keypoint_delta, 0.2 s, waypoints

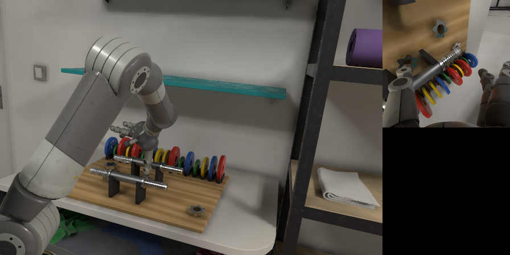R -194 391 1076, -41 72 55, -63 -67 41, 152, tips 0 -93 176, 30 125 157, 0 90 178, -30 125 157. Base. Camera 522, 2 24 97, 100 -9 0

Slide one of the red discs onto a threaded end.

R496522509500500499501500499t500500500i500500500m500500500r500500500 B500500500
